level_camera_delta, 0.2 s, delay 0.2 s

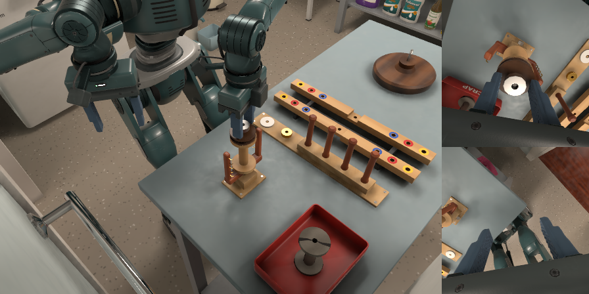R -220 468 484, 1 100 0, -99 1 -14, 68. L 15 537 529, 0 100 0, 51 0 86, 39. Base. Camera 736, -4 75 66, 100 6 0

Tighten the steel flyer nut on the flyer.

L499499500501397500501 B500500500
